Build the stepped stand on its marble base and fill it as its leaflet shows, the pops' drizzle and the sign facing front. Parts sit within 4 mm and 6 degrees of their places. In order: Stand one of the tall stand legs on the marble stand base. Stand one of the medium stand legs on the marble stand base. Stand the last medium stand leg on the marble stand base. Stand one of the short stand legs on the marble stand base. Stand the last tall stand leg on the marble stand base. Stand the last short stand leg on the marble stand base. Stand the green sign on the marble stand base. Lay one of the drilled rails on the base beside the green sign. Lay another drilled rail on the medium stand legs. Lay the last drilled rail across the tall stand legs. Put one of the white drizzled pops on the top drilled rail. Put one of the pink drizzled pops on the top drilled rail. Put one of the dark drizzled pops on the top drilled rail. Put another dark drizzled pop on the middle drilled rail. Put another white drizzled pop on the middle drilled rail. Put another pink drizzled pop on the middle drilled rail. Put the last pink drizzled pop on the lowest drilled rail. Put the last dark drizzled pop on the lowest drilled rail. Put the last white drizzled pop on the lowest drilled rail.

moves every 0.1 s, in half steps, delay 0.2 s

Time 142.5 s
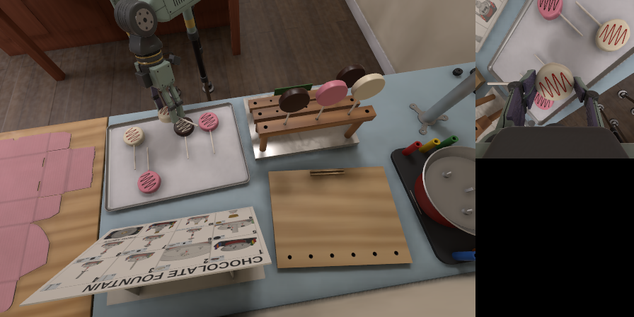C567 R447642350506591459413525543065e490599452

R592460510463444531500e516534593
R594462508463446533500e513544587
R598464508460448537500e510556582
R600464509460450539500e507564576
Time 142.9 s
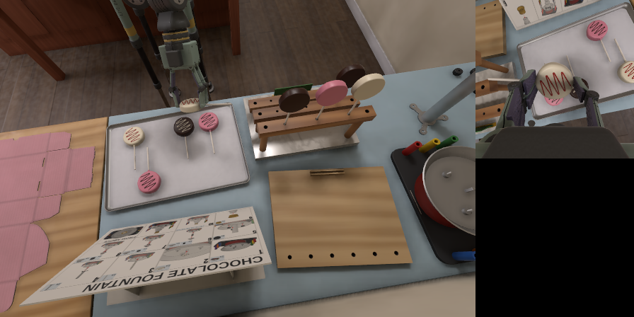C567 R467633352508579439400509498065e494607471

R601466511462454541500e502570565
R603468511461456545500e499576561
R603468511459460546500
R604468509458464548500e493578535
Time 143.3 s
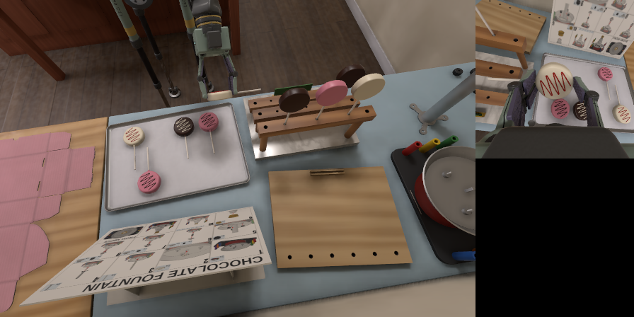C567 R488626354511562422409474467065e495621486

R606470510458466552500e490582525
R602472509460470553500e490576513
R604470507460472555500e490574502
R604472507460476555500e489568492
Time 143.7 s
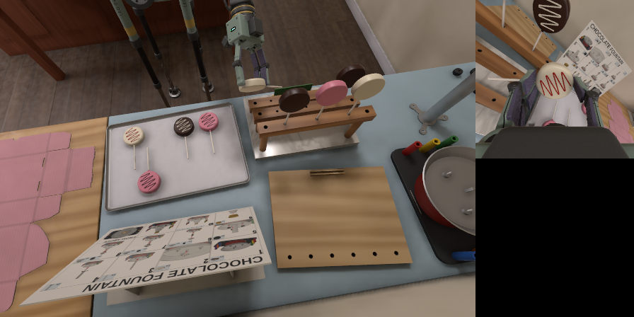C567 R507621356512543411433438461065e494634491

R604474505457480556500e490562482
R603476503457484556500e492556473
R597482498462488555500e493548463
R588486493464492549500e494538457
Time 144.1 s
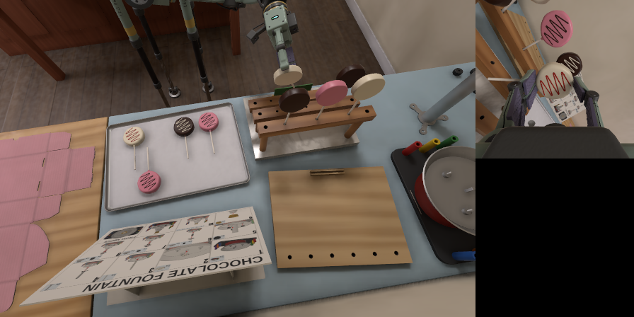C567 R532614357514518403476405479065e491650487

R561498487475494535500e495528463
R537506485485496520500e498516471
R518510489493498509500e498510486
R507510495
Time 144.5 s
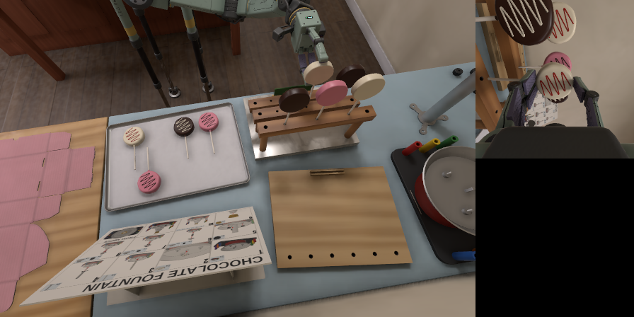C567 R546613355515503401504400497065e491656479

R498508500
hold
hold
hold
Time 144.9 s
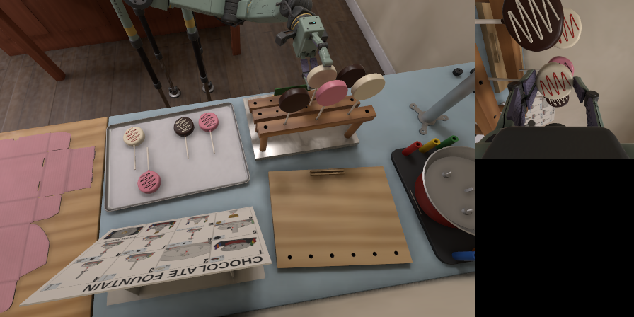C567 R547615355515502401505400499065e490658479

hold
R499504506495500505500
R498508514493498509500
R498512512
R499514504498500502500
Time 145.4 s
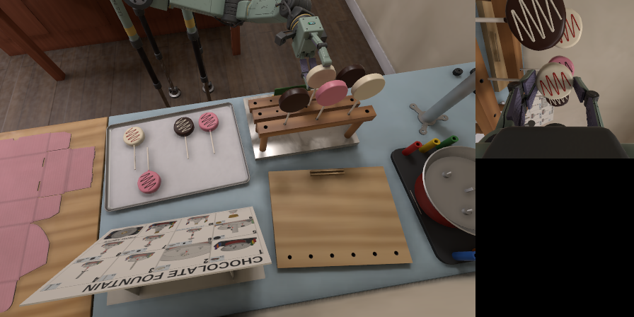C567 R547616356516500401508400501065e489660480

R500514500
R500512500
R500508500
hold
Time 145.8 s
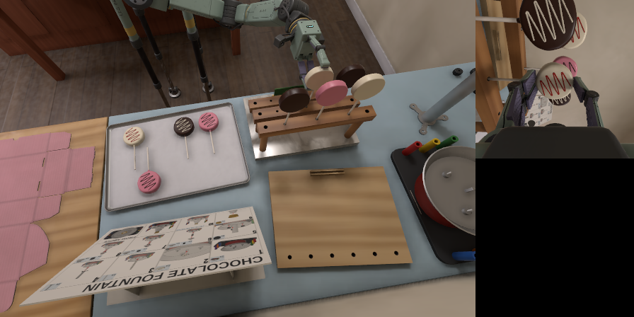C567 R546618356516499401509400502065e488662480

hold
hold
R500506500
R500514500
R500516500
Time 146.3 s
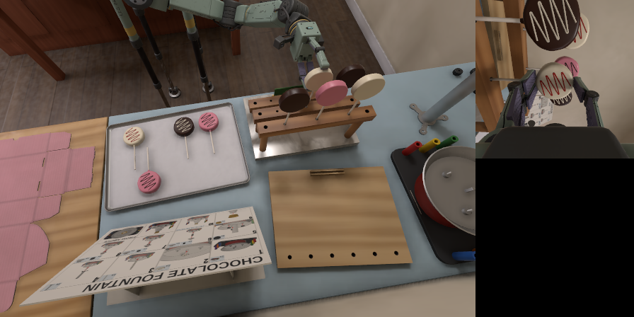C567 R546619356516499401509400502065e488663480

R500512500
hold
hold
hold
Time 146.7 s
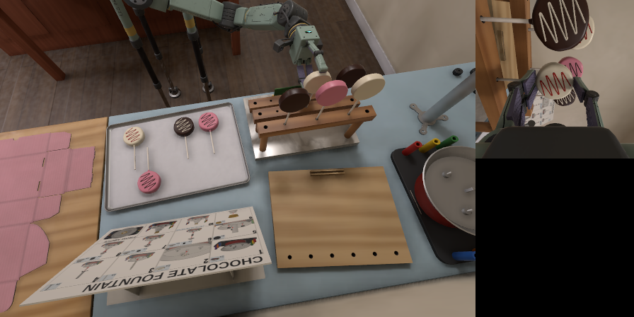C567 R546622356516499401509400502065e487665480

R500500500500500500519
hold
hold
hold
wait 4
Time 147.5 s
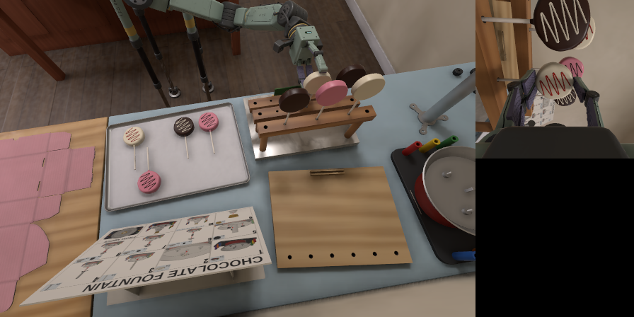C567 R546622356516499401509400502072e487665480

hold
hold
hold
hold
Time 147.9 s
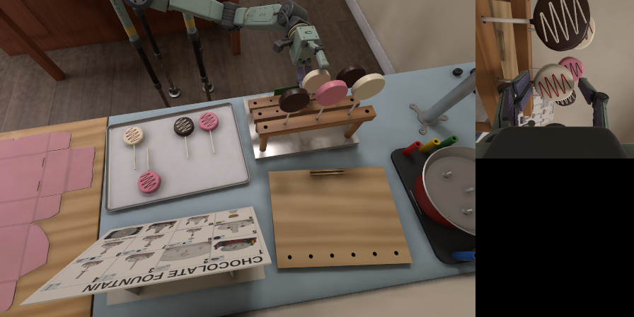C567 R546622356516499401509400502085e487665480

hold
R499500508
R500500516
R498500528
R491500535502500500500e495502532
R475504533512500502500
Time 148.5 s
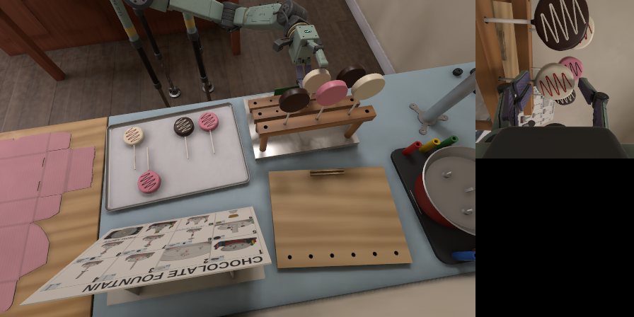C567 R546622358516499401509400502085e487666481

R454508524524500504500
R423516503536500505500
R399524483544502506494e519430533
R385528469547502507500e527416512
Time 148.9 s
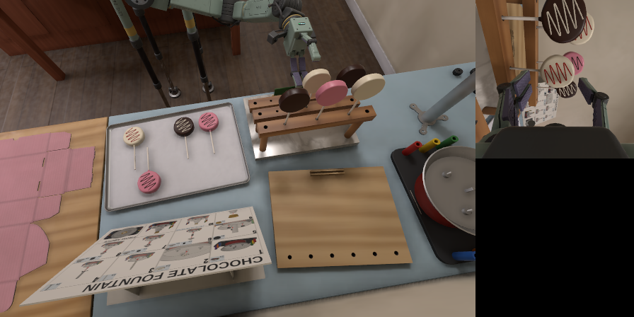C567 R539623365516511402511401491085e487661491

R378528462548502505500e530410488
R379528456546502507500e530412462
R382528452544500506500e529408442
R380528450544500506500e526408423
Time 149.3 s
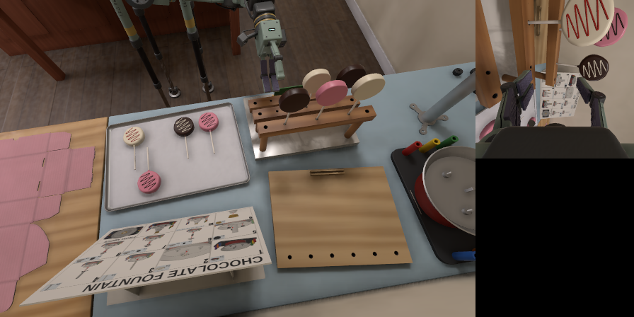C567 R515629358514543411514410459079e492643490

R382528452542502506500e517412410
R380526448542502506500e508412390
R380526448542502506500e498418380
R384526448542502506500e485430370
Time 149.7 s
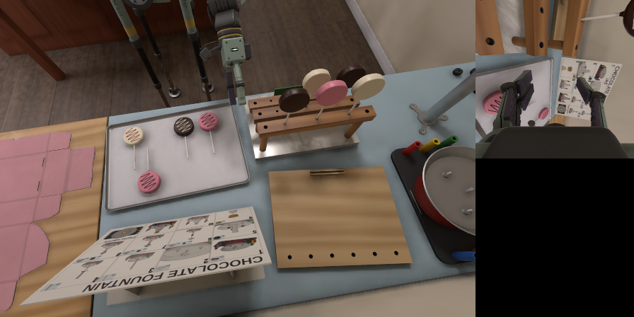C567 R490635348512569428518427434079e496624471

R385528446542502506500e472440362
R383528442540502506500e458448358
R387530443538502506500e446464361
R389532441538502506500e430476356
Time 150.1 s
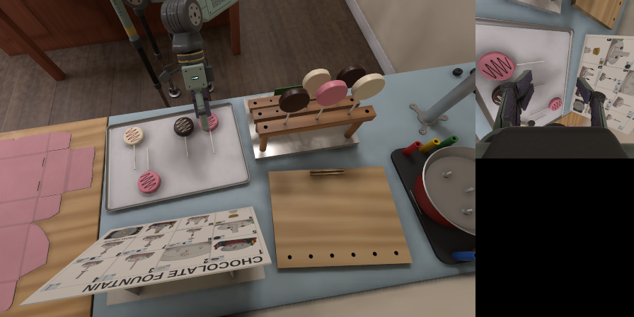C567 R465641336508587452520451415079e491611443

R388536435540502506500e416486358
R397540432536500505500e403494364
R405544429534500505500e393506377
R416548425530502504500
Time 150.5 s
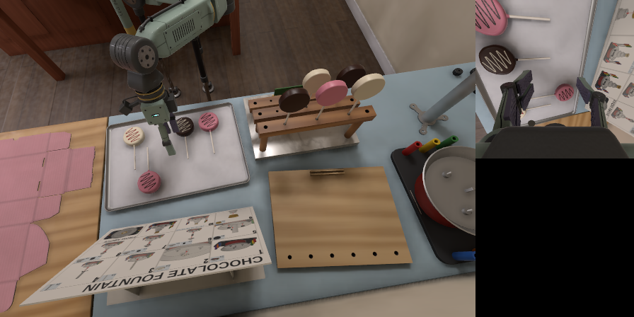C567 R442648323503598478520478405079e474608413

R433554423524502504500
R461548438512500502500
R484536455504500501500
R500520474
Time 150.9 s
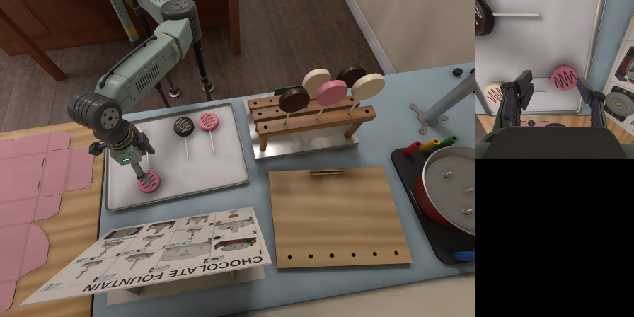C567 R427657309500600498520498402079e454611396

hold
hold
hold
R500518500
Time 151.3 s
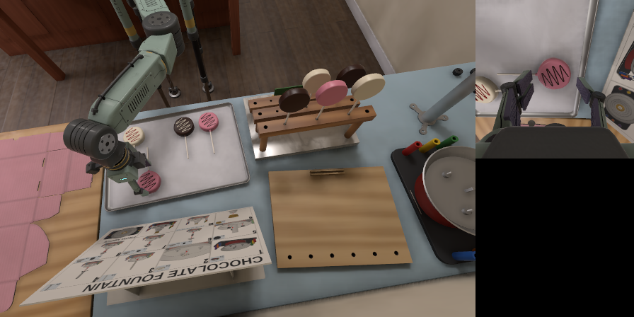C567 R425662303500600500520500402079e446614390

R500538500
R502546502
R502538502
R502524502
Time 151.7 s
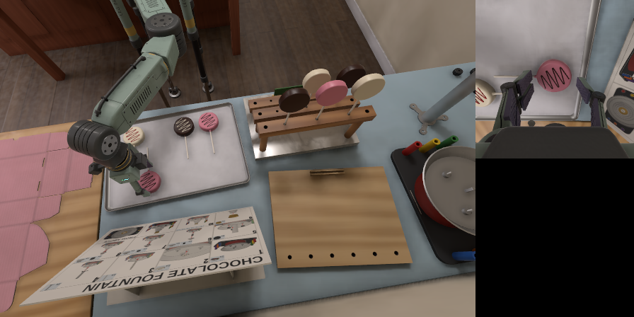C567 R425667303500600500520500402079e448617391

hold
hold
R498498500500500500483
hold
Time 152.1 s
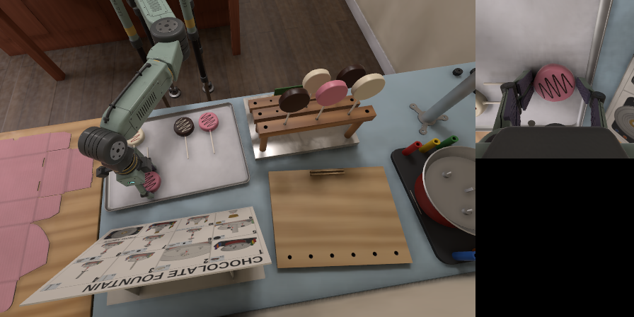C567 R425671304500600500520500402079e448619391

hold
hold
hold
hold
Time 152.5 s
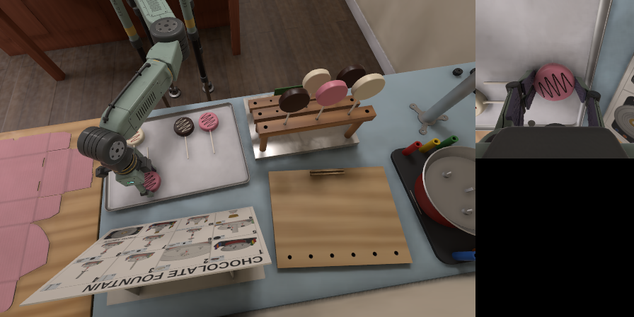C567 R425671304500600500520500402068e448619391

hold
hold
R500484502e502486502
R501466506496500499500e514476512
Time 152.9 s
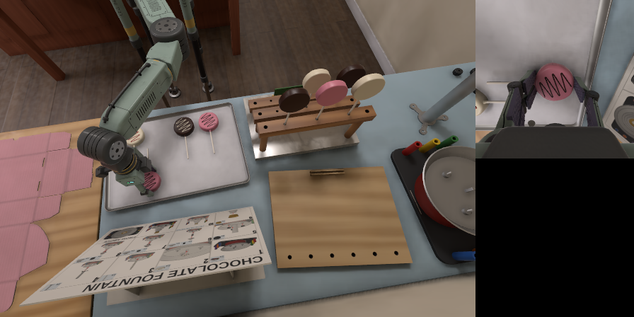C567 R425671304500600500520500402066e448619391

R503450519488500498500e542470529
R507444535478500497500
R523428552468500495500
R541418563460500496500
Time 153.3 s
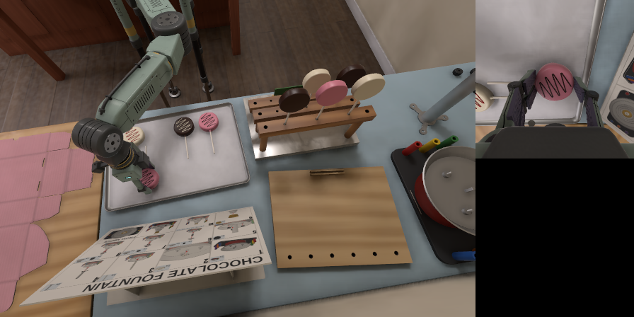C567 R425663306501600494520494402065e457613397

R563412564454500495500e611470622
R580420560454500495500e600478632
R593426556454500493500e589490639
R600434551454502493500e573510634
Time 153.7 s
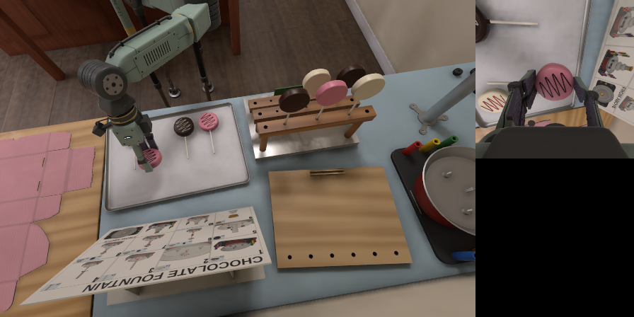C567 R435647319506593464519463409065e479607421

R604440546456502494500e561528632
R611444543456500494500e549540631
R615446539456500494500e538552627
R614452537458500494500e525558617
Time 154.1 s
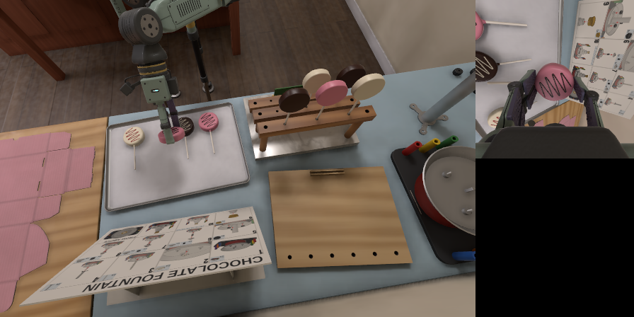C567 R456633329509576436516435426065e493612449

R618454538458500494500e514568607
R620456536458500494500
R618458536458500494500e497578587
R620458536459498492500e491574575
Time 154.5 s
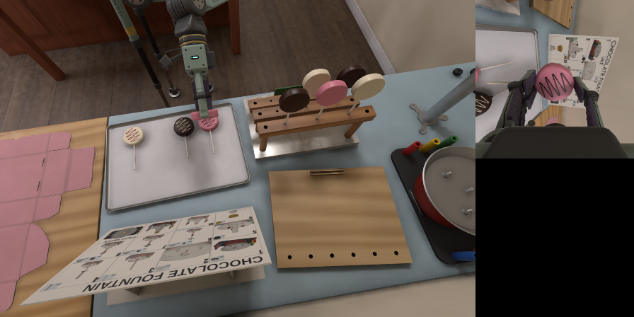C567 R480623337512553416513415448065e496626472

R618462538459498492500e485576558
R618466536458500494500e482574550
R614474535460500494500
R601482531466500495500
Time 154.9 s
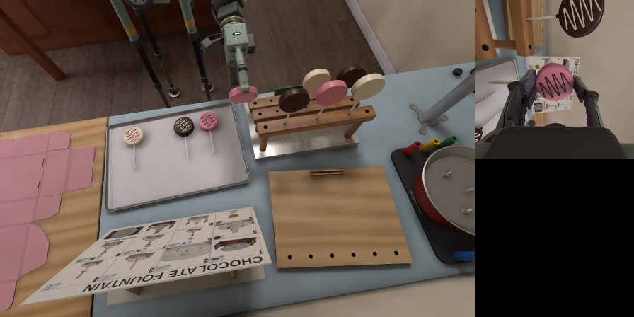C567 R505615345514525404508403475065e494641486

R573500523474498496500
R544512515484498498500e487540506
R519518507492500499500e491524505
R506514501e495512503
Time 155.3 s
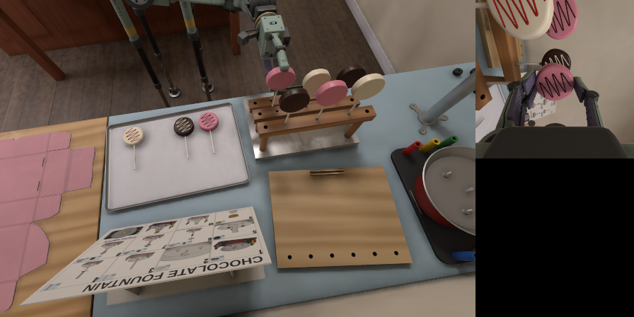C567 R524612351515503401505400497065e490653488

hold
R498502500
hold
hold
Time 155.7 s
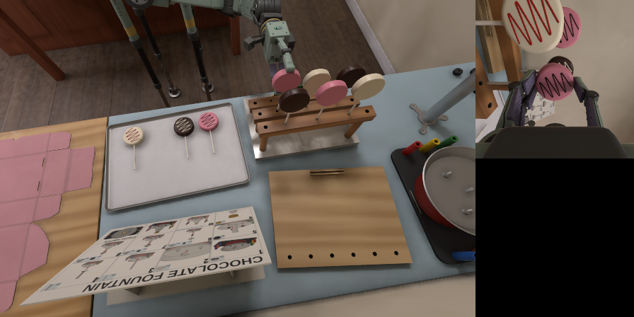C567 R525615351514501401505400499065e490654488

R500504500
R500510500
R500512500
R498514500
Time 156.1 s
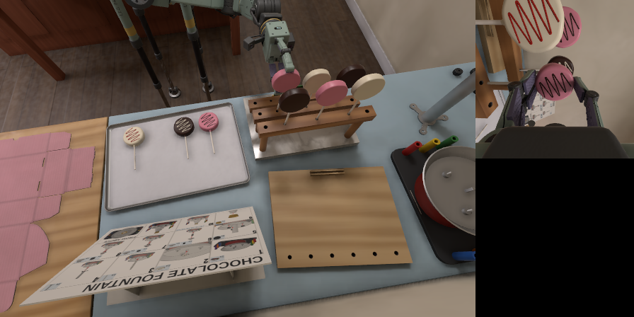C567 R525615351514502401505400499065e490655489

R498514500
R500514500
hold
R500502500500498500500
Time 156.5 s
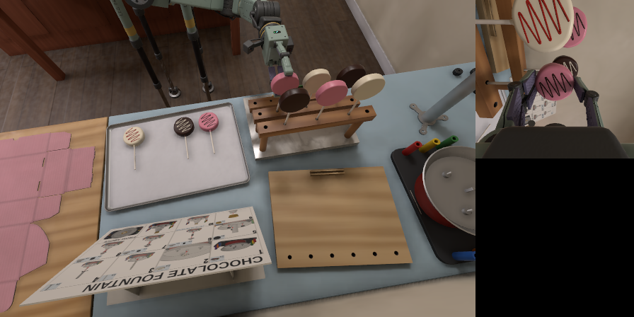C567 R525618351514502401505400499065e489657489

hold
hold
R500508500
R500514500
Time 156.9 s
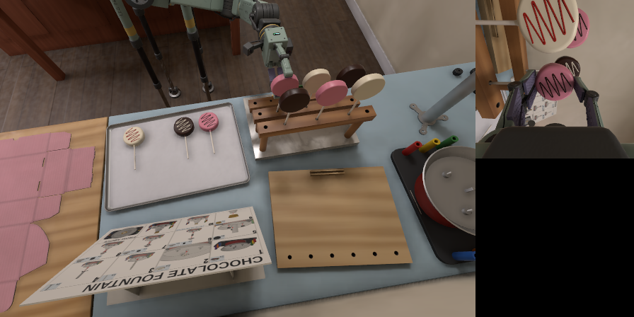C567 R525619351515502401504400499065e489657489

R498514500
R498512500
hold
R500502500
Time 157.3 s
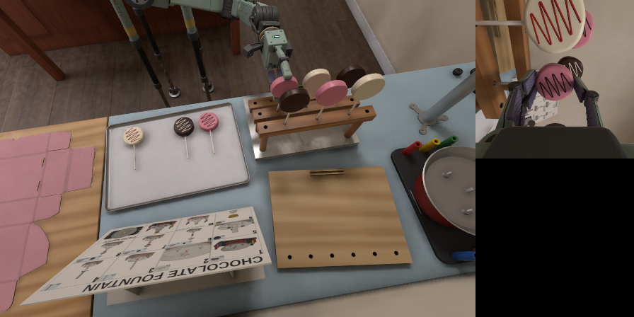C567 R525621351515502401504400499065e488659489

Re501494504
hold
hold
R500500500500500500519
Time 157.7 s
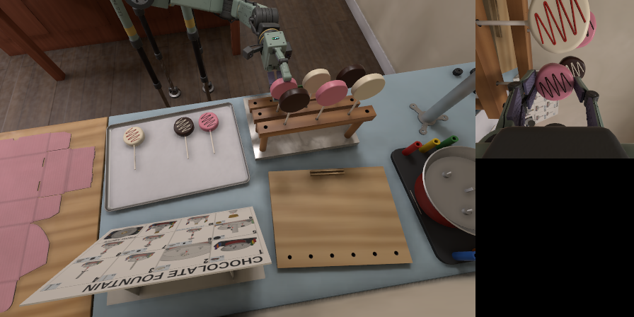C567 R525622351515502401504400499065e488659489

hold
hold
hold
hold
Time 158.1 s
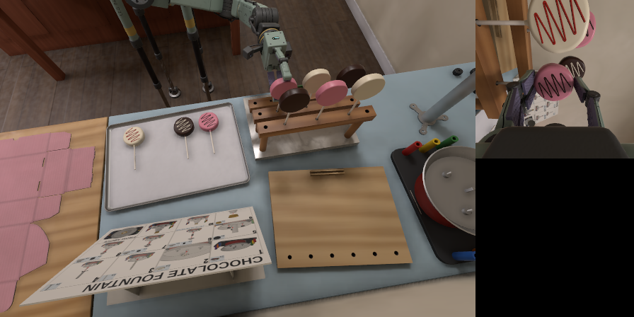C567 R525622351515502401504400499075e488659489

hold
hold
hold
R501500508
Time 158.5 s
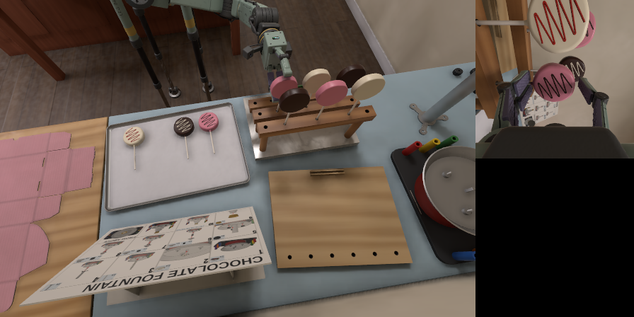C567 R525622351515502401504400499084e488659489

R500500516
R498500526
R493500531503502496500
R490502527510502485500
R484504516521502471500e508460527
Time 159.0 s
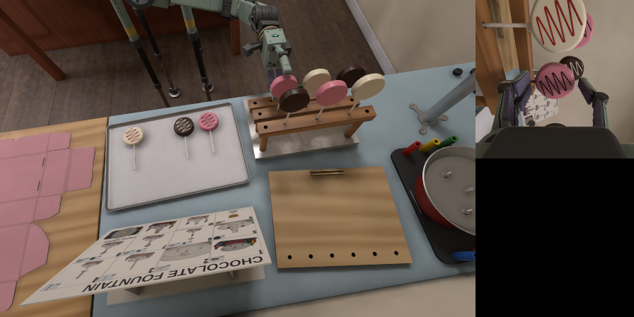C567 R525622355515502401504400499084e486660493

R475510506531506454500e515440524
R467512503538510445494e517426519
R461512502543514440500e518416513
R457514502546516438500e517410509
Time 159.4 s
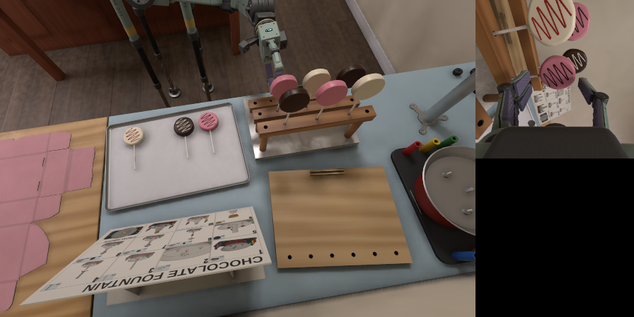C567 R520623358514514402479404483084e489650498

R458514500543522440500e514414500
R458514500543526442500e511412492
R458514500544530446500
R456514499544532448500
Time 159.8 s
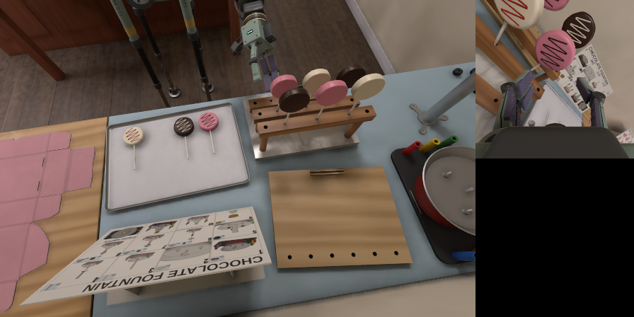C567 R512626359514538409437432462078e492632499

R456514497542538450500
R456514497542542450500
R458512498541544454500e502432462
R456514499541546456500e499434453
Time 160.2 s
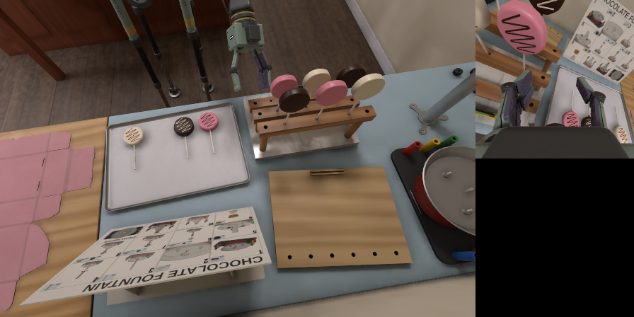C567 R503629358511560421409474467078e493617493

R456514499540550459500e498442447
R456514497540552463500
R458516498540556465500
R456520499539558467500
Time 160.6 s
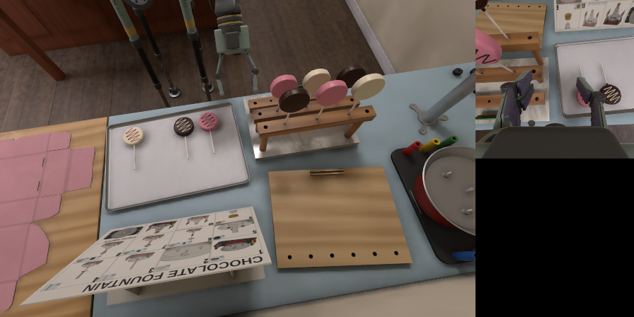C567 R493632358509578438401511499078e493605483

R456522499538560473500e495470439
R456524499540562476500e492470432
R458528500537562479500e492482430
R456534497537564485500e492494428
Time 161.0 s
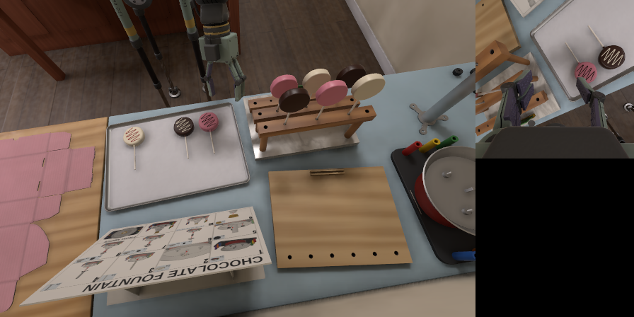C567 R485636358506590457412525540078e493600473

R456542497536568489500e493502426
R456550499536568491500e492510428
R460566500531562495500e494520434
R466576499526552500500e496532445
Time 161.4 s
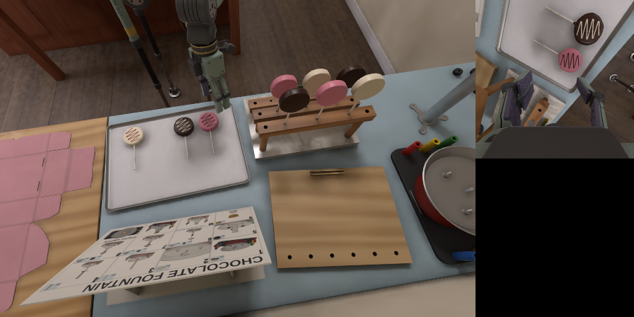C567 R475644358502599484450515585078e491599454

R478574501518534501500e500534462
R490560501508516501500e503528482
R498532502502504500500
R498510500
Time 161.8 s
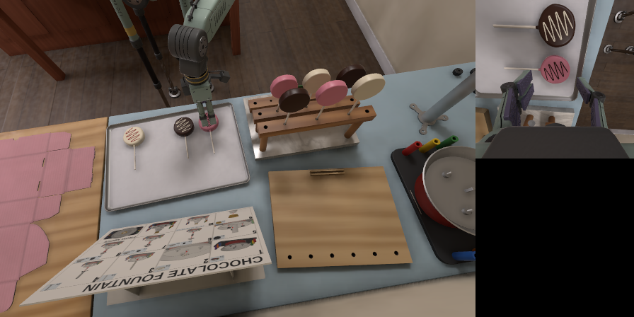C567 R469659358500600500479500598078e490605446

hold
hold
R500518500
R500536498
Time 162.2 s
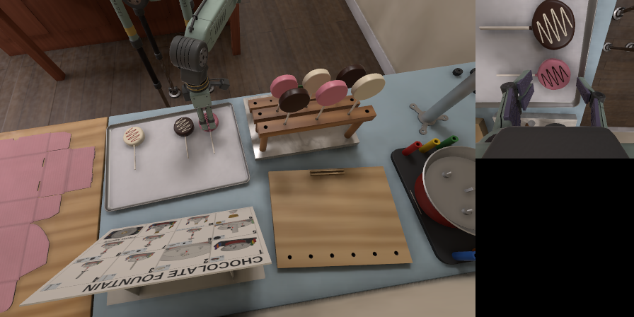C567 R468662358500600500480500598078e490605445

R500546498
R500538498
R498524500
hold
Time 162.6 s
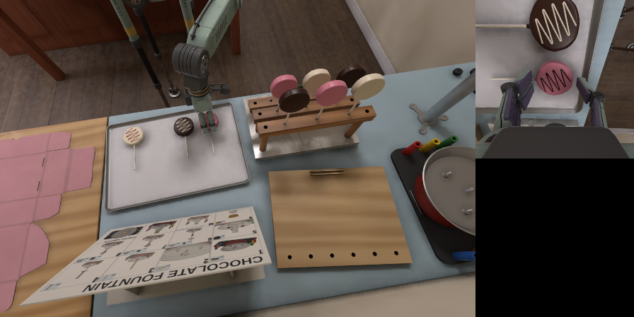C567 R468669358500600501480499598078e491610445

hold
R500498500500500500484
hold
R500500500
